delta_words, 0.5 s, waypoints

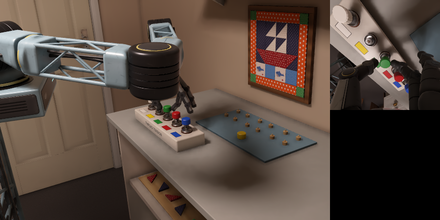R -30 440 1239, 1 100 0, 97 0 -26, 32, tips 0 -30 175, 30 95 177, 0 26 178, -30 95 177. Base. Camera 541, -3 35 94, 100 8 0

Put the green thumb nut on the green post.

R right 0 ccw 47 close 1t500501500i500510495m500502500r500510495 B500500500
